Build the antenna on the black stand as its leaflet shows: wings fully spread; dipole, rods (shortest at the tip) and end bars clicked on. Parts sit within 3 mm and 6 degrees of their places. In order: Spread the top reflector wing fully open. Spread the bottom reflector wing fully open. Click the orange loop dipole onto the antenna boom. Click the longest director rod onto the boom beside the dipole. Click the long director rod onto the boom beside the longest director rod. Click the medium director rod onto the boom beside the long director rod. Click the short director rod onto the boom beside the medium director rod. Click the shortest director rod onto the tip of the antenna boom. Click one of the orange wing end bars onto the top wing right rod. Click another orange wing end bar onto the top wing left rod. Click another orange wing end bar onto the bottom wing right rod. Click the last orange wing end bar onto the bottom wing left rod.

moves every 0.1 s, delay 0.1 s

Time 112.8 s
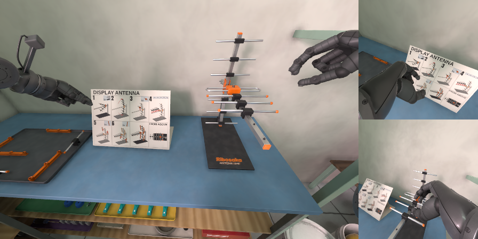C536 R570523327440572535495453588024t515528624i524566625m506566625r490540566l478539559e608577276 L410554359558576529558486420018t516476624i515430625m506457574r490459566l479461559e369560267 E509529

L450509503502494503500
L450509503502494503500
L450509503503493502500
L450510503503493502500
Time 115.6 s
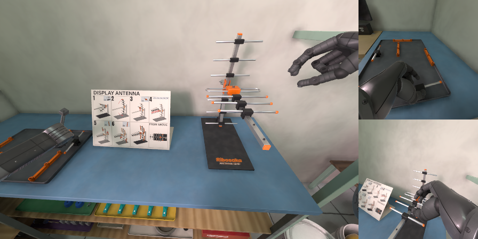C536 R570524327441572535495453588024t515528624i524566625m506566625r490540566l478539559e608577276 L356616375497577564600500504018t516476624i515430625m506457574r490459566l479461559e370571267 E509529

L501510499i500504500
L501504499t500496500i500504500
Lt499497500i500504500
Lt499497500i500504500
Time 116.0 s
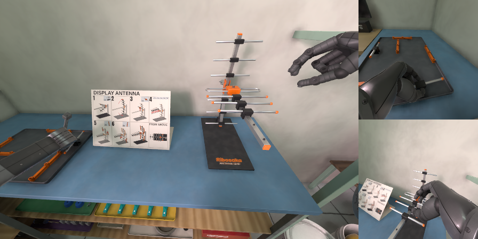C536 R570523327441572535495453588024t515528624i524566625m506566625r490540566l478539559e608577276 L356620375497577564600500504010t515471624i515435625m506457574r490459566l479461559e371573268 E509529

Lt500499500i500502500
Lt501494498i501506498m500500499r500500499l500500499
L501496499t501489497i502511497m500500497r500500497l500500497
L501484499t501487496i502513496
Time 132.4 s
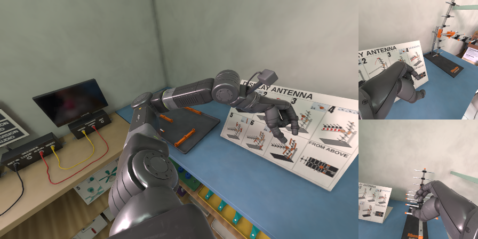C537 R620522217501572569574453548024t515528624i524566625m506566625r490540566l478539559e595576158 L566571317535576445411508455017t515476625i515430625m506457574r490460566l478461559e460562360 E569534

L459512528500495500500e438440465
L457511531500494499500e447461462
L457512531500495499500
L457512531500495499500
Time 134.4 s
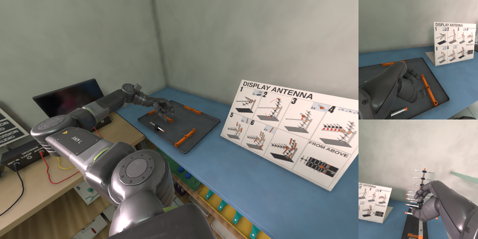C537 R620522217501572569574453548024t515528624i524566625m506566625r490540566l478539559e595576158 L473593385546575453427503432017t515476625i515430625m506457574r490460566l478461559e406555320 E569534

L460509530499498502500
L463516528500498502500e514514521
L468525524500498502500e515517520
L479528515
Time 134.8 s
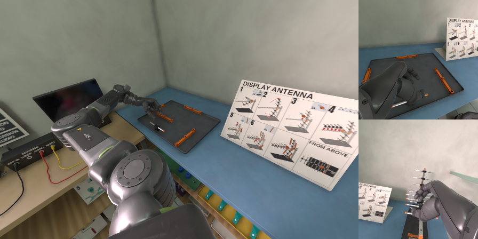C537 R620522217501572569574453548024t515528624i524566625m506566625r490540566l478539559e595576158 L456599398547576454429501430017t515476625i515430625m506457574r490460566l478461559e410559327 E569534

L491526506
L499516501
L501505500
L501500500500500501500
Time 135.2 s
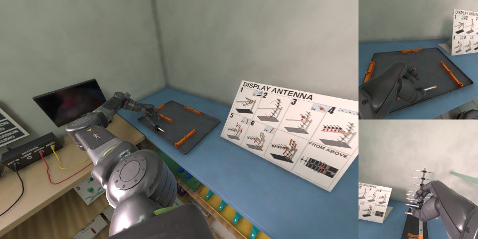C537 R620523217501572569574453548024t515528624i524566625m506566625r490540566l478539559e595577158 L452609401546576454429500429017t515476625i515430625m506457574r490460566l478461559e415565332 E569534

hold
hold
L501505499
L500514499
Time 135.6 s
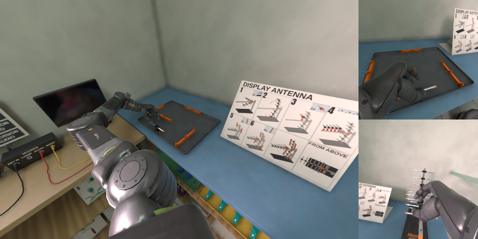C537 R620523217501572569574453548024t515528624i524566625m506566625r490540566l478539559e595576158 L452609401546576454429500429017t515476625i515430625m506457574r490460566l478461559e415565332 E569534

L499518499501500501500
L499517499t500498500
L500514499t500494500i500504501
L501511499
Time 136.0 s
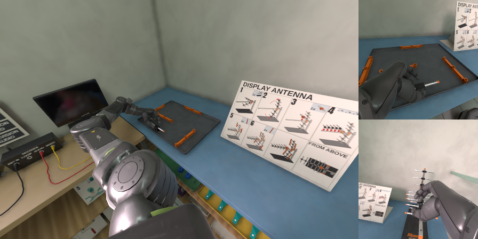C537 R620523217501572569574453548024t515528624i524566625m506566625r490540566l478539559e595576158 L451617401545577454429500429016t515475625i515430625m506457574r490460566l478461559e416568332 E569534

L501506499t500495500i500505500
Lt500498499i500504499
Lt501493498i501508498m500500499r500500499
Lt501488497i501512497m500500497r500500497l501499498
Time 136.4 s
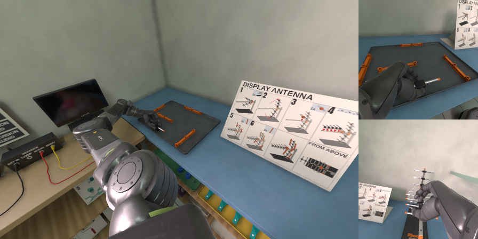C537 R620523217501572569574453548024t515528624i524566625m506566625r490540566l478539559e595576158 L451620401545577454429500429008t515470624i516435625m506457574r490460566l478461559e416570333 E569534

Lt501485496i502515496
Li502514496m500500497r500500497l501499497
L501488500m500500497r500500497
L501474499m500500497l500500498
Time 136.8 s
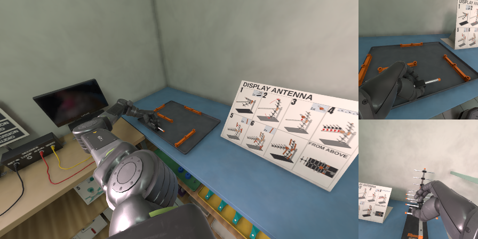C537 R620523217501572569574453548024t515528624i524566625m506566625r490540566l478539559e595576158 L451619401545577454429500429007t515468624i516437625m506456571r490460562l479460556e416570333 E569534

L508463494m500500497r500500497l500500498
L518459487
L530466479m500500497r500499497l500499498e484482481
L540476472e484485478
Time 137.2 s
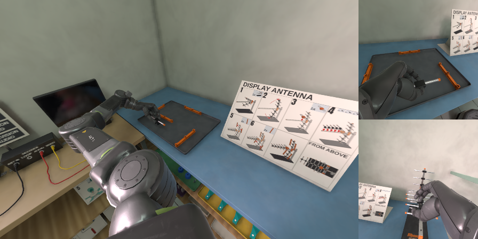C537 R620523217501572569574453548024t515528624i524566625m506566625r490540566l478539559e595576158 L456604398545577455429500429007t515468624i516437625m506456567r491460559l479460554e412564329 E569534

L544483469499500501500t502486496m500500497r499499498l500499498e487490480
L545485469e490491483
L544485470
L544485470500500500500m500499499r500499499l500499499
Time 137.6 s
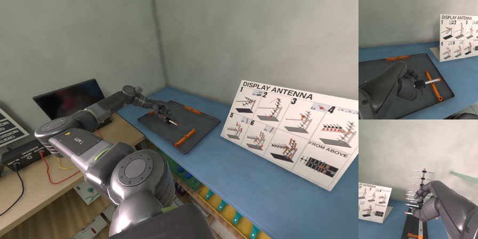C537 R620522217501572569574453548024t515528624i524566625m506566625r490540566l478539559e595576158 L475596384544577454429498429007t515468624i516437625m506456564r490459557l478459552e406557320 E569534

L545484470
L545485469
L544485469
L544484470500500500500
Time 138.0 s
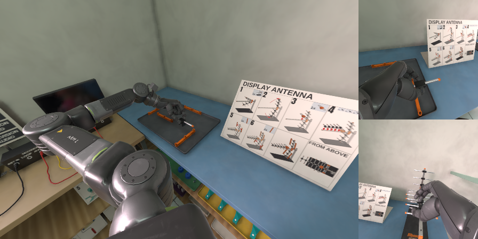C537 R620522217501572569574453548024t515528624i524566625m506566625r490540566l478539559e595576158 L494590371543578454429498430007t515468624i516437625m506455563r490458556l478458551e405552318 E569534

L545484470500500501500
L545485469
L544485469
L544485469499500500500
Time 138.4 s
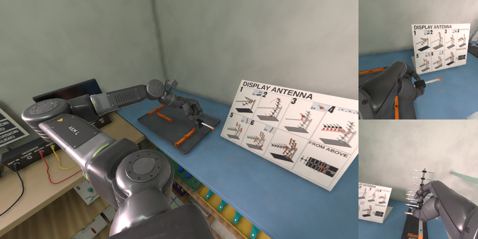C537 R620522217501572569574453548024t515528624i524566625m506566625r490540566l478539559e595576158 L513584358542578454429497430007t515468624i516437625m506455563r490458556l478458551e408544322 E569534

L543485470
L544485470
L544485470500500500500
L544485469
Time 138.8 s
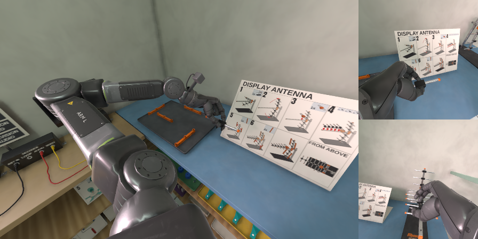C537 R620522217501572569574453548024t515528624i524566625m506566625r490540566l478539559e595576158 L532578345541578454429496430007t515468624i516437625m506455563r490458556l478458551e417534331 E569534

L543485469
L543485470499500500500
L535488476
L523491485500499500500e527526526
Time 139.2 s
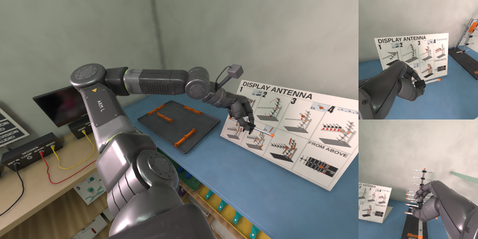C537 R620523217501572569574453548024t515528624i524566625m506566625r490540566l478539559e595576158 L550572332540579453428495430007t515468624i516437625m506455563r490458556l478458551e433529344 E569534

L517492488e525534524
L515493488e528541523
L513495491499499499500e534556523
L516494489499500500500e551571520
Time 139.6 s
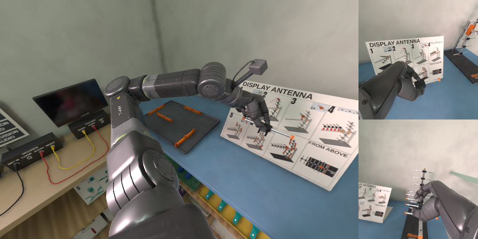C537 R620522217501572569574453548024t515528624i524566625m506566625r490540566l478539559e595576158 L559569326541578454430495429007t515468624i516437625m506455563r490458556l478458551e449550357 E569534

L525491482e574566515
L531489478
L530489477
L525490479
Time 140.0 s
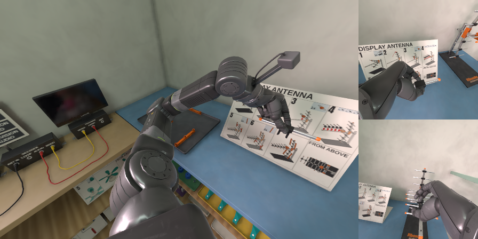C537 R620523217501572569574453548024t515528624i524566625m506566625r490540566l478539559e594576158 L570565318540578453429494430007t515468624i516437625m506455563r490458556l478458551e479572360 E569534

L517492485
L507496493
hold
L499499500500500500500
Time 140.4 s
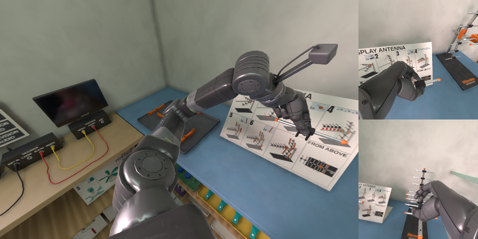C537 R620523217501572569574453548024t515528624i524566625m506566625r490540566l478539559e594576158 L575563315540579453429495430007t515468624i516437625m506455563r490458556l478458551e489573359 E569534

hold
hold
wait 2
R499499498
hold
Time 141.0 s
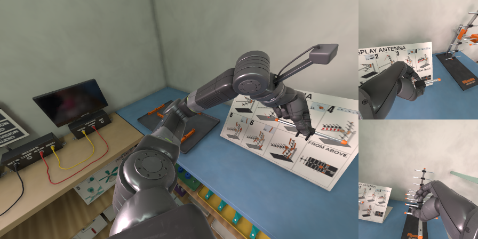C537 R620523217501572569574453548024t515528624i524566625m506566625r490540566l478539559e594576158 L575563315540579453429494430007t515468624i516437625m506455563r490458556l478458551e489573359 E569534

hold
hold
B501498502
B503489509
B507477520
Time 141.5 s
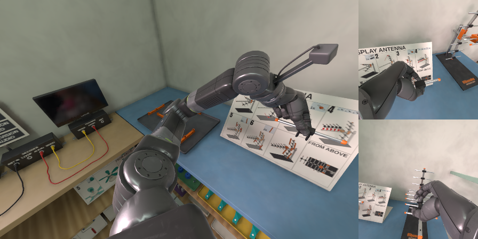C537 R620523216501572569574453548024t515528624i524566625m506566625r490540566l478539559e595576158 L575563315540579453429494430007t515468624i516437625m506455563r490458556l478458551e489573359 E569534

B511465530
B515455538
B518447545
B519444548
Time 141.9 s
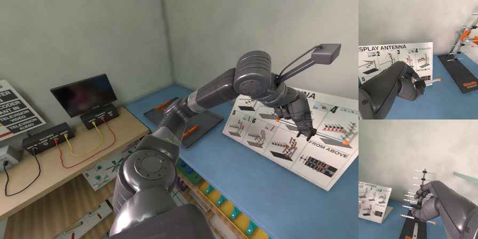C537 R620522216501572569574453548024t515528624i524566625m506566625r490540566l478539559e595576157 L576563314540578453429495430007t515468624i516437625m506455563r490458556l478458551e491573358 E569534

B520443549
B520443549
B518447546
B515455539
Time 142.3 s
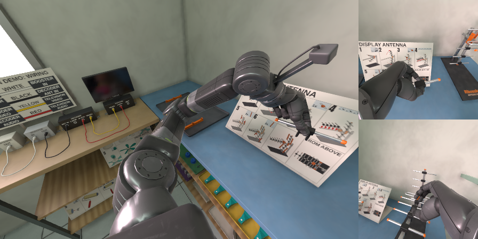C537 R620523217501572569574453548024t515528624i524566625m506566625r490540566l478539559e597576158 L575564315540579453429494430007t515468624i516437625m506455563r490458556l478458551e488573357 E569534

L498499501500500500500 B512464530
B508476521
B504488511
hold
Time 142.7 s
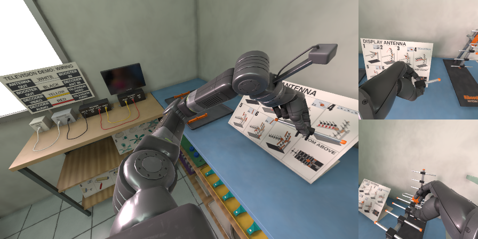C537 R620523217501572569574453548024t515528624i524566625m506566625r490540566l478539559e593576160 L575563315540579453429494430007t515468624i516437625m506455563r490458556l478458551e488573361 E569534

Lt503486496r500499499
hold
hold
hold
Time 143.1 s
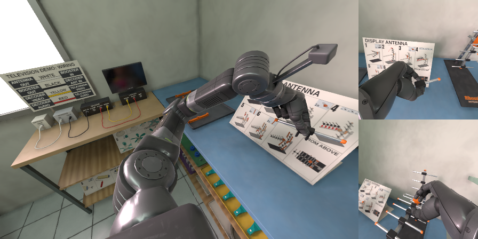C537 R620522216501572569574453548024t515528624i524566625m506566625r490540566l478539559e595576158 L575563315540579453429494430007t516468624i516437625m506455563r490457556l478458551e489573359 E569534

hold
hold
hold
E497499
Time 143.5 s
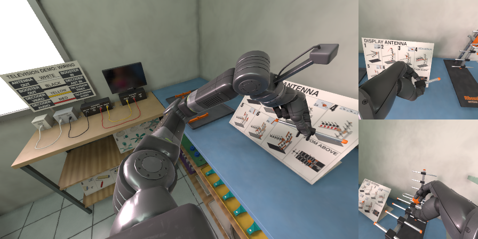C537 R620523217501572569574453548024t515528624i524566625m506566625r490540566l478539559e594576158 L575564315540579453429494430007t516468624i516437625m506455563r490457555l478458551e489573359 E569534

E481496
E453489
E420481
E390473
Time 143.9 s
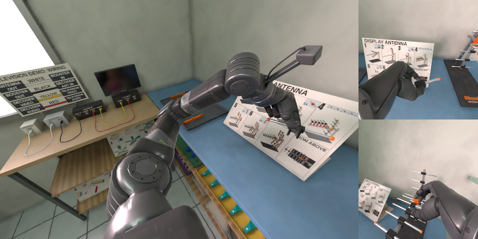C536 R621523230493572569568453556024t515528624i524566625m506566625r490540566l478539559e602576169 L565564323545579458438494422007t516468624i516437625m506455563r490457555l478458551e474573357 E562533

E368468
E355465
E353465
E363467
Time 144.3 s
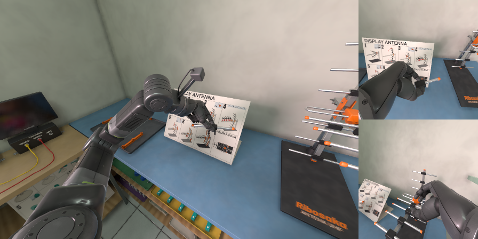C532 R605525287461572557533453582024t515528624i524566625m506566625r490540566l478539559e618578224 L512565342560579485482494402007t516468624i516437625m506455563r490457555l478458551e416574329 E534526

L500499499 E383472
E412479
Lt501486496 E447487
hold
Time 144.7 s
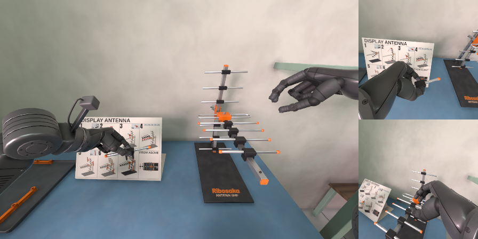C525 R556527334436572527484453587024t515528624i524566625m506566625r490540566l478539559e600581289 L448568330558579519538494408007t516468624i516437625m506455563r490457555l478458551e374577267 E501518

hold
hold
hold
hold
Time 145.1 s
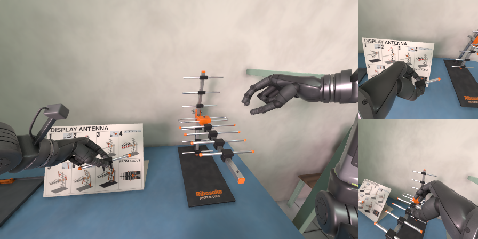C524 R550528337435572523479453586024t515528624i524566625m506566625r490540566l478539559e597581294 L443568327557579523543494410007t516468624i516437625m506455563r490457555l478458551e372578260 E498517

hold
L510490495501502499500
L521480491501504498500
L531473489501505498500
L538469487501506498500
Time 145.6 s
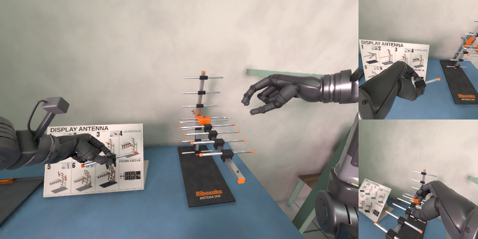C524 R550528337435572523479453586024t515528624i524566625m506566625r490540566l478539559e597581294 L449563325560577521540494408007t516468624i516437625m506455563r490457555l478458551e375577264 E498517

L542470486501507498500
L544472486502507498500e525475532
L546476488501507499500e523469527
L548478488501506499500e529470528
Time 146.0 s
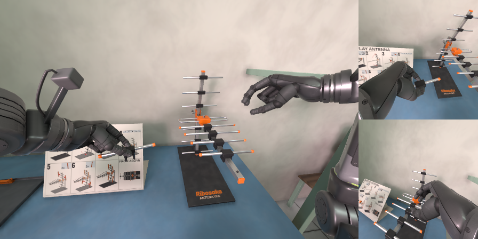C524 R550528337435572523479453586024t515528624i524566625m506566625r490540566l478539559e597581294 L467551319564575517530496405007t516468624i516437625m506455563r490457555l478458551e385568279 E498517

L549482489501506499500e529470524
L550486491501505499500e532472522
L552490492501505500500e539477523
L553493492500505500500
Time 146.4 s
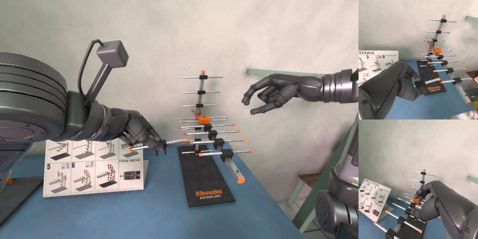C525 R550527337435572523479453586024t515528624i524566625m506566625r490540566l478539559e597581294 L490544315565575512522496403007t516468624i516437625m506455563r490457555l478458551e398554291 E498517

R500499499 L552496493500504500500
L552497493501504501500t500486496
L553498494501504501500e545483511
L552500494500503501500e537474504
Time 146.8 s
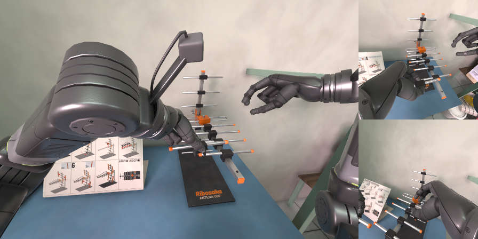C524 R550528337435572523479453586024t515528624i524566625m506566625r490540566l478539559e597581294 L513543312564576508516497401007t515468624i516437625m506455563r490457555l478458551e418547299 E498517

L549507494500503501500e530471499
L543514494501503501500e527483500
L527520496501502500500
L510522499500501499500
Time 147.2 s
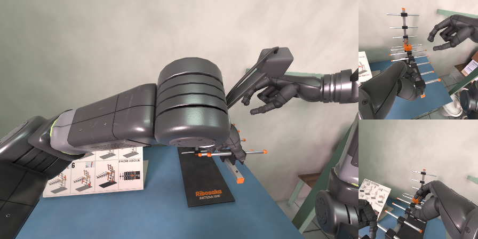C524 R550528337435572523479453586024t515528624i524566625m506566625r490540566l478539559e596581294 L534549310563578505511498401007t514468624i516437625m506455563r490457555l478458551e434538301 E498517

L500515499
L498503499
hold
hold
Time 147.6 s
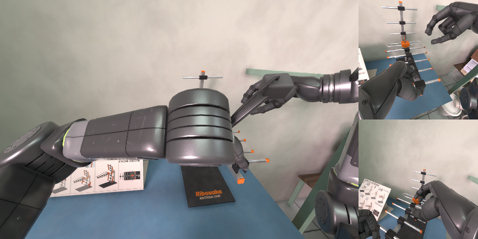C524 R550528337435572523479453586024t515528624i524566625m506566625r490540566l478539559e596581294 L535553310563577505511497401007t514468624i516437625m506455563r490457555l478458551e435540301 E498517

hold
hold
L497499499
L497499499
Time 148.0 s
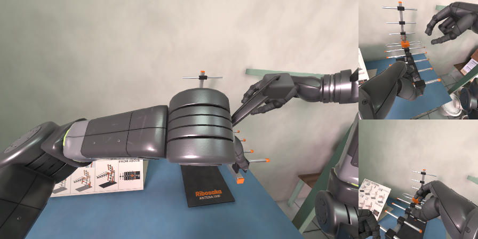C524 R550528337435572523479453586024t515528624i524566625m506566625r490540566l478539559e596581294 L535553310563577505511497401007t514468624i516437625m506455563r490457555l478458551e435540301 E498517

Lt503486496
hold
L499499499
hold
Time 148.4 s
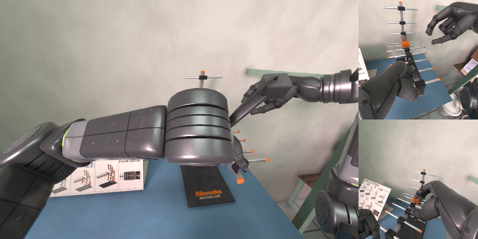C524 R550528337435572523479453586024t515528624i524566625m506566625r490540566l478539559e596581294 L535553310563577505511497401007t515468624i516437625m506455563r490457555l478458551e434540301 E498517

L499502500502499500500
L500507502504498501500
L500510501504498501500
L500510499
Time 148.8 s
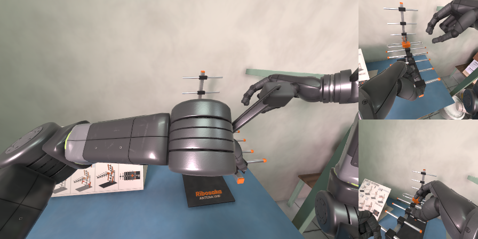C524 R550528337435572523479453586024t515528624i524566625m506566625r490540566l478539559e596581294 L535556311562578509513501401007t516468624i516437625m506455563r490457555l478458551e435541301 E498517

L499509499501500500500
L499507499
L498505499t502475490i504525490m500500501r500500501l501501501
L499504499t505461480i508538479
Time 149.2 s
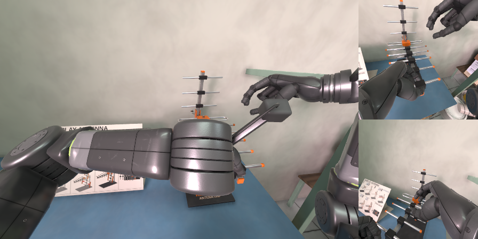C524 R550528337435572523479453586024t515528624i524566625m506566625r490540566l478539559e596581294 L535559311562577510513502401007t515468624i516437625m506455563r490457556l478458551e435543302 E498517

L499504499t506456475i509542474
L499507499t506456475i509542474m500500499
L499510499l500500499
L499513500i509543474
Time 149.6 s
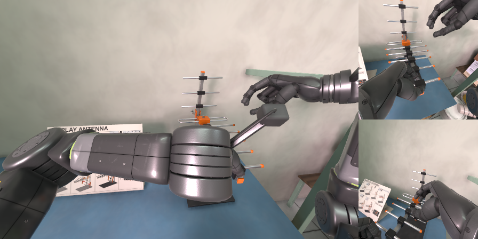C524 R550528337435572523479453586024t515528624i524566625m506566625r490540566l478539559e596581294 L535560311563577510513503401005t516466624i516436625m506455563r490457557l479459552e435544303 E498517

L499515500r499499499
L499517501
L500514501e500503501
L500507501
